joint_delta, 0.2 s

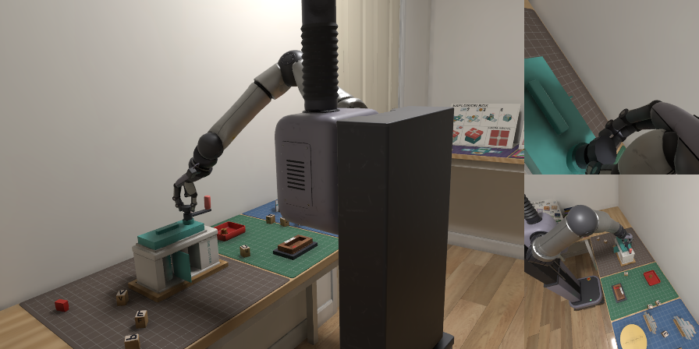R joints 128 16 36 106 73 31 -93, 533 -11 193, -1 -1 -100, 98 22 -1, 23, tips 12 21 104, 20 57 105, 6 57 105, -8 34 53. Torso joints 831. Base. Camera -436 639 552, 69 -68 -23, -71 -70 -5

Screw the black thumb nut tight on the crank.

R482405535446607726777485t502514496i499492498m499493498r500500498 B500500500
